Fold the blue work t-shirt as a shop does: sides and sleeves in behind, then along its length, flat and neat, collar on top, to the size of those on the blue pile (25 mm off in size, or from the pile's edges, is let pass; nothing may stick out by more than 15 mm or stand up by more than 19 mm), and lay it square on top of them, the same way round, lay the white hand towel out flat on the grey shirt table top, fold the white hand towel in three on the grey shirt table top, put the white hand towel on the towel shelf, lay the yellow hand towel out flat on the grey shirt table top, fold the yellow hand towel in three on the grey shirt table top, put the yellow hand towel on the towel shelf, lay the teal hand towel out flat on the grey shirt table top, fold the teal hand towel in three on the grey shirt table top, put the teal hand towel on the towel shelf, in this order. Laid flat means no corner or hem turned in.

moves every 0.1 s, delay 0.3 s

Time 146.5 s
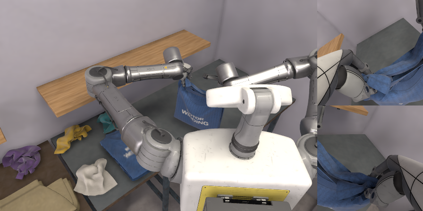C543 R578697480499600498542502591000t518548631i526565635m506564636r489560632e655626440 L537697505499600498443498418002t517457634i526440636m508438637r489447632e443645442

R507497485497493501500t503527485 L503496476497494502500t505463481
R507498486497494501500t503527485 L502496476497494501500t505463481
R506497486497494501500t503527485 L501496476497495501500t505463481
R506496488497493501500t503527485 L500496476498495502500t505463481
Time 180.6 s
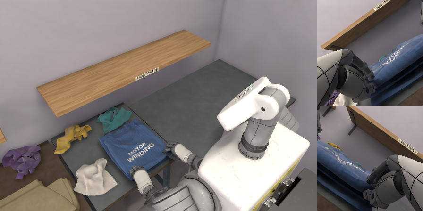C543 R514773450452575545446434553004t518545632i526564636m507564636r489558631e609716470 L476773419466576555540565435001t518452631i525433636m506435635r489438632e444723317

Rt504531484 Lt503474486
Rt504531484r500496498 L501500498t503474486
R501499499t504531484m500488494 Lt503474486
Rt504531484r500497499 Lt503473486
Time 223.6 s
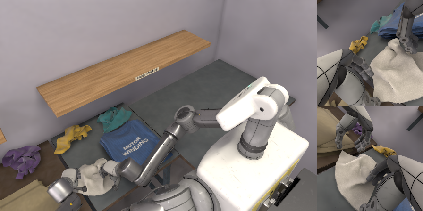C543 R441772412489599507420487559053t513516634i525585635m507585636r489586632e537703446 L404772406498599512518512402050t513482634i525416635m507416635r489415631e422680301

R501516500499500499500e498504493 L503516501497495499500
R502516500499500499500 L502515499498495500500r500499500
R502513500 L502512499498496500500
R502509501t500502500i500498500m500498500r500498500 L501508499t500499500i500501500m500502500r500502500
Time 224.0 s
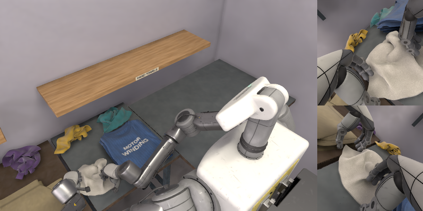C543 R441779411491599506420490559053t513516634i525585635m507585636r489586632e537705443 L404779406499600508524508403051t513483634i525416635m507416635r489415631e423686303

R502505501t500503500r500495500 L501504501499499500500t500496500i500502500m500501500r500505500
R501505502t501510499i500495499m500497499r500493500 L500503501t501490499i499505500m500502500r500506500
R499505503t501520497i499489498m500494498 L500503502t501481497i499510499m500505499
R498505503501500501500t502523496i499489498m500493498r500497500 L500503502501500500500t502477495i499511498m500506498r500504500
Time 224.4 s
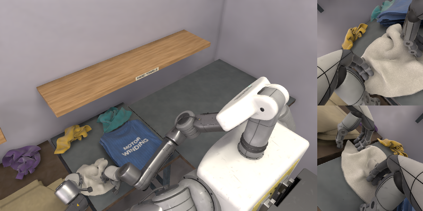C543 R441782411492600505420491559050t513518634i525584636m507583636r489584632e537707442 L404783406498600505528506404049t513482634i525416635m506417635r489417631e424689304

R498504504501500502500t503531492i499486497m500491498r500497500 L500503502t501481495i499512498m500508498r500505500
R499502502501500502500t501518495i500490498m500492499r500495500 L500502501501499500500t500490498i500508499m500506500r500506500
R501500501501500502500t499504500i500495500m500494500r500493500 Lt499497500m500504500r500505500
R501500500t497494503m500496501r500493500 L501502499501500500500t498501501m500503500r500505501
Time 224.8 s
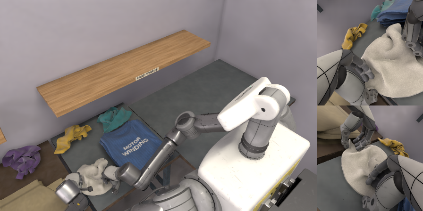C543 R440784412492600505420491559017t517541630i524571633m507576633r489578632e537707441 L404783407498600506528506404018t517460630i524428634m506424633r489423631e424690305

R500501501501500501500t497492504i500501502r500494500 L501502499t498504502i500500501m500502501r500506500
R500501501501500501500t498493503m500497501r500496500 L500502500t498504502
R500501501501500501500t498494502i501503501m500499501r500499500 L500502500500499500500t498504502m500501501r499506500
R500502501501500501500t498492502i501504501r500502500 L500502500501499500500t499501501i500500501m500502500r499506500
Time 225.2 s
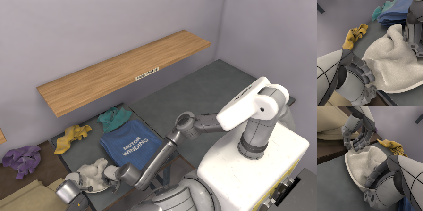C543 R440784413490599506420488559010t517542631i524565633m507571634r489569632e537707441 L403783408498600508528508404013t517459631i524432634m506429634r489427632e425691304

R500502502501500502500t498490503i501505502m500501501r500503500 L500502500t499500500r499506500
R500502502t499493502i501502501m500500501r500501500 L500502501501500500500t500497499i500501500m500502500
R500503502501500502500t499496501i500501500m500501500r500497500 Lt500493498i500503499m500503499r500506499
R500503502502501502500t500503500i499496499m500498500r500495499 L500503500501499500500t500491498i500504499m500503499
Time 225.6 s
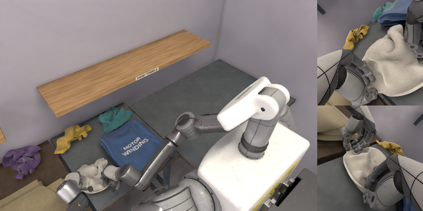C543 R439783413488599508420486558014t517539632i525569635m507569635r489570632e537708441 L403783409497600509528510405015t516463633i524433634m506431635r489430632e425692304

R499504502502501502500t501513497i499492498m500496499 L500502500501499500500t501485494i500508497m500505498
R498504503502500502500t502523492i499486496m500493498r500498500 L500502500502500500500t501481492i499511496m500506498
R498503503502500503500t503527487i498484494m499491496r500498500 L499502500502500500500t501481491i499513495m500507498r500504500
R499502502503500504500t502525488i498485494m499491497r500497500 L499502500502499501500t501481491i498513496
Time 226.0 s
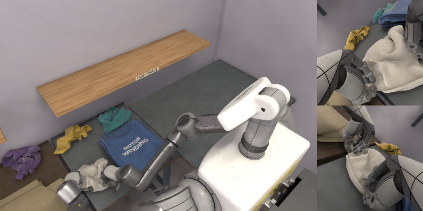C543 R438783414486599509421483559009t517541632i524565634m507567635r489566631e537708440 L403783410496599511528512405003t518455631i524436633m506435633r489433631e426694304

R500501501503500504500t502524488 L500502501503499501500t502479489i498515494m500506498r500503500
R500501501503500505500t502524488i498484494m500494498r500498500 L500502501503500501500t502478489i498516494m499507498r500503500
R500502501504500506500t502525487i498482493m500493497r500498500e500503496 L500502501504500501500t502477489r500503500
R500502501505500506500t502525487r500498500 L501502500505500501500t502478489i497516494m500508498r499503500
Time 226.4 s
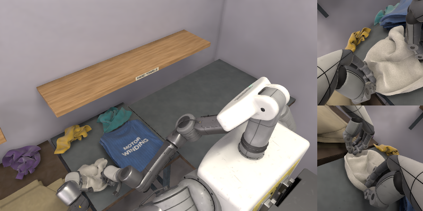C543 R437784414481597513421477557000t518548631i524563634m506562633r489563631e538710440 L403783410495599515528515405000t519452630i524438634m507438633r489436631e428697302

R500502502505501507500t502525487m500493498r500498500 L501501500506500501500t501481490m500509497r499502500
R500502502504501507500t502525487i496482493e505512492 L501501500507500502500t501480489i497515493r500503500
R500502502503500504500t502525487m500492497r500499500e505510494 Lt502479489i498517493m500510496
R500501501t502525487i495481493m500491497r500498500 Lt502479489
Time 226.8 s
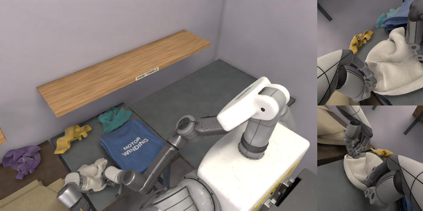C543 R437784415473594519424467556000t519549630i527563634m506561633r489560631e538711438 L403783411494598521527522406000t519447629i524440634m506438634r489440631e431702299

R501498501t503526487i496481492 L500498500t502479489r500502500
R501495501t503526486i496480491e503503500 L500495500t502478488i496518491m500511495r500503500
R501491501t503527486m500490496r500499500 L501491500t502478488
R502487500500500501500t503527486i497479491r500499500 L501488500t502478488
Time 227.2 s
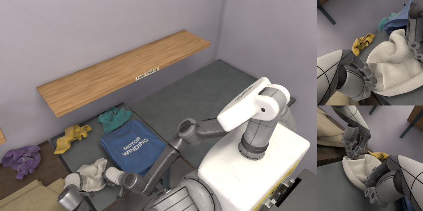C543 R436783415470593521425463555000t519549631i525563635m506561634r489558631e540713437 L402783411492597525527526407000t519447629i525440635m506438635r489441632e433706298

R503484500t503527486i499479491 L501484500t501485493i500516494m499509497
R502484501t503527485r500499500 L501484500t500492497i501512496m499506498
R501489501t503527485m500488495r500498500 L502489500t499496499i501509497m500505498
R501495500t503527485 L502495500t499495499i500509497m500505498
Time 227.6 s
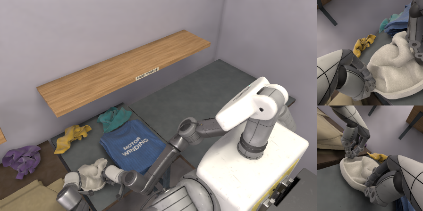C543 R436779415469593521425463555000t519550631i528560635m506561635r489557631e541713439 L402779411492597525527526407000t519447630i522439635m506439635r489444632e432703297

Rt503527485 Lt499495498r500501500
Rt503527485i494481492 Lt499495498
Rt503527485 Lt500494497i498510496m500506497
Rt503527485i496481491 Lt500494497
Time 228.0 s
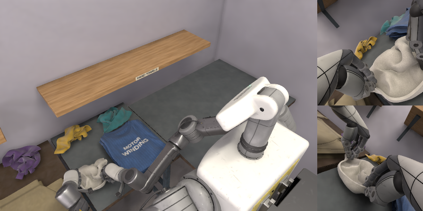C543 R436777415469593521425463555000t519550631i527560635m507561635r489555631e541712441 L402776412492597525527526407000t519448631i525439635m506439636r489444631e431701296

Rt503528485i499480491 L501499500t500494498
Rt503528485 Lt500494498
R501497500t503528485 L501498500t500494498
R501494501t503528484i491484492m499488494r500499500 L501495500t500494498
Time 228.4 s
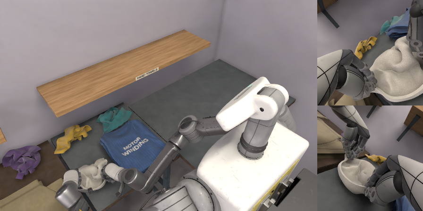C543 R436777415469593521425463555000t519550632i526560635m506560635r489555631e541712440 L402776412492597525527526407000t519448630i525440635m506439635r489445632e431701296

R502489502501501501500t503528484i490485493 L501490500501499501500t500494498
R504482503t503528484m499487494e498492507 L500483500502499501500t500494498
R504474505501501501500t503528484i493483492e498489511 L500477499503499501500t500494497
R502469507501502502500t503528484i497480490e498488512 L499471500504499501500t500494497
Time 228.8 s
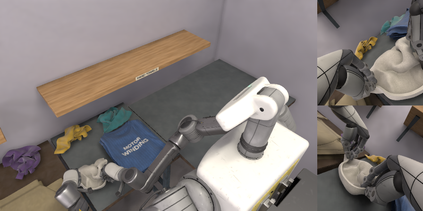C543 R436775416469593522426462555000t519551631i528558634m506561635r489555631e541712441 L402775412492596525528527408000t519448631i525440635m506439636r489445632e431700296

R501468508502502502500t503528484e498488511 L500469501504499501500t500494497
R501467509502502502500t503528484e498487511 L499466502504499501500t500494498
R502466511502502502500t503528484e499486512 L499465502504499501500t500494498
R503466510501502502500t503528484i495480491e499486512 L499465502504499502500t500494498
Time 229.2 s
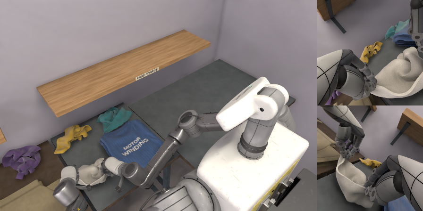C543 R437763418467591524428460556000t519550632i526559635m506560635r489554631e541707446 L401764412490595530529531410000t519448630i525440635m506439635r489445632e430697292

R502466509501502502500t503528484e499486511 L500465502504499502500t500494498
R502466510502501502500t503528484e499486510 L501465502504498502500t500494498
R501467511503501502500t503528484i491483492r500499500e499486510 L500466501504497502500t500494498
R501467512502501502500t503528484e499485510 L500466501505498502500t500494497
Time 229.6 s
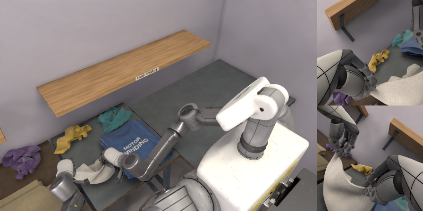C543 R437749423465590526431457557000t519551631i531557635m506558635r489554631e541701452 L400750413488593535529537412000t519448631i525440635m506439636r489445632e429691289

R500468512502502503500t503528484e499485510 L500466501505498502500t500494497
R501467513502501503500t503528484e499485510 L500467501505498502500t500494497
R501467513502501502500t503528484e500485510 L500468502505497502500t500494498
R501466513502501502500t503528484e500484510 L499467502505497502500t500494498
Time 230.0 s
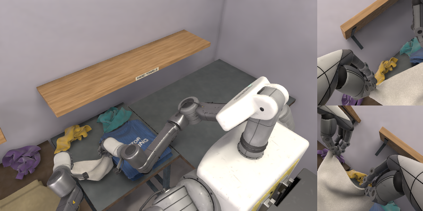C543 R437736428463588529433453557000t519551631i531556634m506558635r489554631e541695457 L399736414484590540531543415000t519448631i525440635m506439636r489445632e428687286

R501468513502501502500t503528484e499484509 L500469502504498502500t500494498
R501473511502501502500t503528484e500486508 L500473502504498501500t500494498
R501478510502501502500t503528484 L501478502503498501500t500494497
R501486507t503528484 L501486500502499501500t500494497
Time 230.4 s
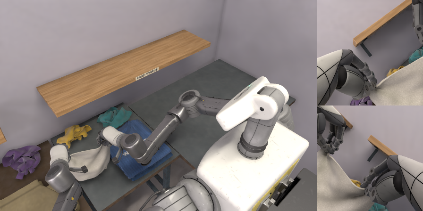C543 R437723433461586532435449557000t519551631i531556635m506559635r489554631e541689461 L399723415480587545533549420000t519448631i525440635m506439636r489445632e428684284

R501492504t503528484 L502492500t500494497e499497501
Rt503528484 L502496500t500494498e499498501
Rt503528484 Lt500494498e499499502
Rt503528484 Lt500494498
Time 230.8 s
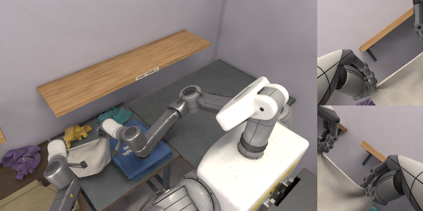C543 R436717437460585534436448556000t519551631i531557635m506559635r489554631e542686463 L398717415479585548534552422000t519448630i525440635m506439635r489445632e428683283

Rt503528484 Lt500494498
Rt503528484 Lt500494498
R502499500t503528484 Lt500494497
Rt503528484 Lt500494497
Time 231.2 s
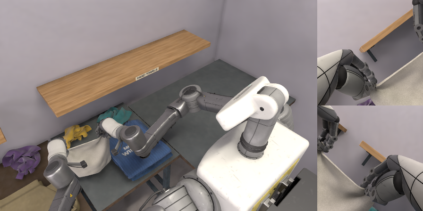C543 R436717437460585534436447556000t519551631i531557635m506559635r489554631e542685463 L398717416479585548534552422000t519448631i525440635m506439636r489445632e428682284

Rt503528484 Lt500494497
Rt503528484 Lt500494498
Rt503528484 Lt500494498
Rt503528484 Lt500494498
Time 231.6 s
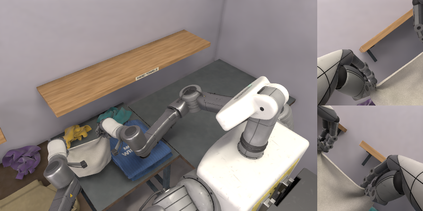C543 R436717437460585534436447556000t519551631i531557635m506559635r489554631e542686463 L398717416479585548534552422000t519448631i525440635m506439635r489445632e428682284

R501497501500500501500t503528484 L501497500501499501500t500494498
R500494502t503528484 L501493500t500494498
R500488503501501502500t503528484 L501488501502499501500t500494497
R500481504502501503500t503528484 L501481501503498501500t500494497
R501476506503500503500t503528484e498487505 L501476502503498502500t500494497
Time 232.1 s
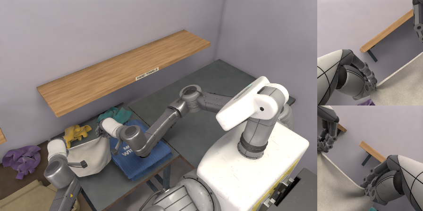C543 R436716437459585534436447556000t519551631i531557635m506559635r489554631e542685463 L398716416478585548534553423000t519448631i525440635m506439636r489445632e428683283

R501472508503500503500t503528484e499484506 L501472503504497503500t500494498
R500470510503501504500t503528484e499484506 L501470503504497503500t500494498
R499469510503501504500t503528484 L501470502504497502500t500494498
R499469510504501504500t503528484 L501470503504497502500t500494498
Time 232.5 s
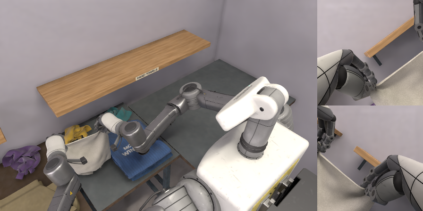C543 R435707440456582537439443555000t519552631i531557635m506559635r489554631e542681465 L398707417475582552535557426000t519448631i525440635m506439636r489445632e427681283

R499468510504501504500t503528484 L501471504505497502500t500494498e496495506
R500469510503501503500t503528484 L502470504504497503500t500494497e496494506
R501469511503501503500t503528484 L503469504504497503500t500494497e496493506
R503470512503501503500t503528484 L504468505504498502500t500494497e496493508
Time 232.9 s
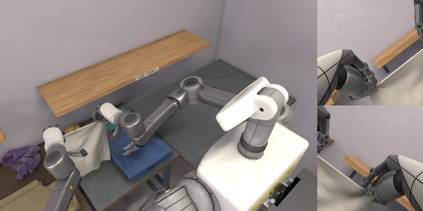C543 R434694444453578542443437553000t519552631i531557635m506559635r489554631e541675467 L397695418470578555537563431000t519448631i525440635m506439636r489445632e426679284

R504471512503501504500t503528484 L505470507503498502500t500494498
R505471512503502503500t503528484 L507471508503498502500t500494498
R506475511502502503500t503528484e504487506 L508474509503498502500t500494498
R506479508502501502500t503528484 L507479507503498502500t500494497
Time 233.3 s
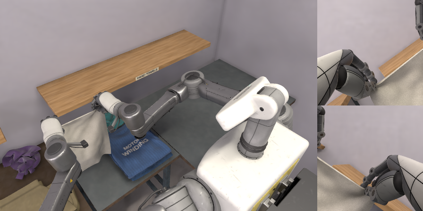C543 R434682449450574545446433551000t519552631i531557635m506559635r489554631e543669470 L398683421466574558537567436000t519448631i525440635m506439636r489445632e425676287

R505485505t503528484 L506485505t500494497
R504491503501501501500t503528484 L504491502501499501500t500494497
R503495501t503528484 Lt500494498
Rt503528484 L502498500t500494498
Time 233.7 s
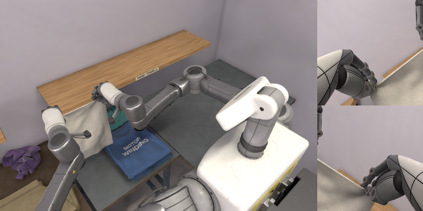C543 R436674453449571548449430550000t519552631i531557635m506559635r489554631e544664472 L400674424463571560537570439000t519448631i525440635m506439636r489445632e423675291

Rt503528484 Lt500494498
Rt503528484 Lt500494498
Rt503528484 Lt500494498
Rt503528484 Lt500494497
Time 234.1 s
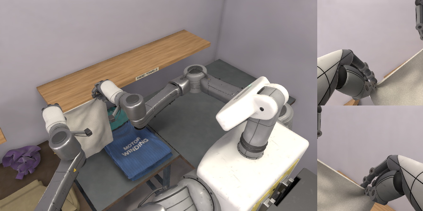C543 R436673453449571549450429550000t519552631i531557635m506559635r489554631e544664472 L400673424463571560537570440000t519448631i525440635m506439636r489445632e423675292

Rt503528484m500488495 Lt500494497
Rt503528484 Lt500494497
Rt503528484 Lt500494498
Rt503528484 Lt500494498
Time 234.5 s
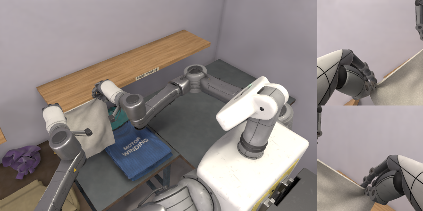C543 R436673453449571549450429550000t519552632i531557635m506559635r489554631e544664472 L401673424463571560537570440000t519448631i525440635m506439636r489445632e423675292

Rt503528484r500499500 Lt500494498
Rt503528484 Lt500494498
Rt503528484 Lt500494497
Rt503528484 Lt500494497
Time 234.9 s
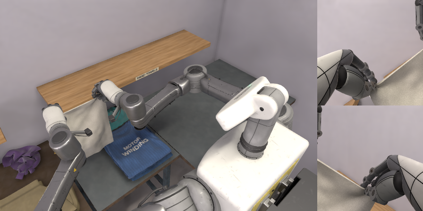C543 R436673453449571549450429550000t519552632i531557635m507559635r489553631e544664472 L401673424463571560537570440000t519448631i525440635m506439636r489445632e423675292

Rt503528484 Lt500494497
Rt503528484 Lt500494498
Rt503528484 Lt500494498
Rt503528484 Lt500494498
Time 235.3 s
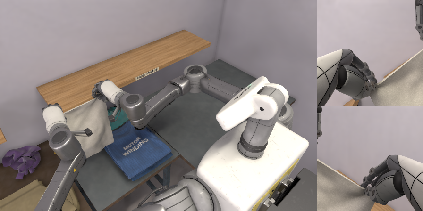C543 R436673453449571549450429550000t519552632i531557635m507559635r489553631e544664472 L401673424463571560537570440000t519448631i525440635m506439635r489445632e423675292

Rt503528484 Lt500494498 B500499500
Rt503528484 Lt500494498 B501494500
Rt503528484 Lt500494497 B502484500
Rt503528484 Lt500494497 B503473500
Rt503528484 Lt500494497 B504462500
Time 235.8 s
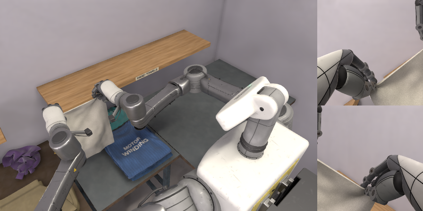C543 R436673453449571549450429550000t519552632i531557635m507559635r489553631e545664473 L401673424463571560537571440000t519448631i525440635m506439636r489445632e423675292

Rt503528484 Lt500494498 B505453500
Rt503528484 Lt500494498 B506444501
Rt503528484 Lt500494498 B506438501
Rt503528484 Lt500494498 B507433501
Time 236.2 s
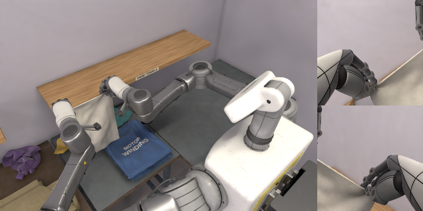C543 R447673464449571549450429550000t519552632i531557635m507559635r489553631e555664483 L411673435463571560537571440000t519448631i525440635m506439635r489445632e433675303

Rt503528484 Lt500494497 B507431500
Rt503528484 Lt500494497 B508429500
Rt503528484 Lt500494497 B507430500
Rt503528484 Lt500494498 B507433501
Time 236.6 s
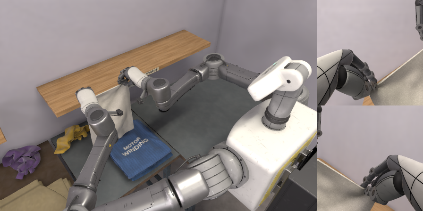C543 R465673483449571549450429550000t519552632i531557635m507559635r489553631e573664502 L430673454463571560537570440000t519448631i525440635m506439636r489445632e452675321

Rt503528484 Lt500494498 B507437501
Rt503528484 Lt500494498 B506443500
Rt503528484 Lt500494498 B505451500
Rt503528484 Lt500494498 B504461500
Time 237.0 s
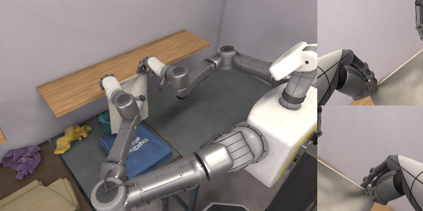C543 R485673503449571548450429550000t519552632i531557635m507559635r489553631e592664522 L450673474462571560537570440000t519448631i525440635m506439635r489445632e472675341

Rt503528484 Lt500494497 B503470500
Rt503528484 Lt500494497 B502482500
Rt503528484 Lt500494497 B501492500
Rt503528484 Lt500492496i498510496m501506497
